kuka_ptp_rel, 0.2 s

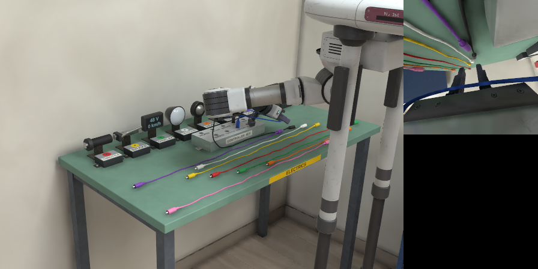R joints -51 82 107 118 -118 -36 -124, 611 -247 58, -14 -81 -57, 99 -17 0, 26. Torso joints 666. Base. Camera -553 1283 732, 68 -63 -37, -67 -74 1

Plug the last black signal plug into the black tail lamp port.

PTP_REL {A1 3.07, A2 0.43, A3 0.30, A4 -1.74, A5 0.63, A6 -0.12, A7 -1.07}
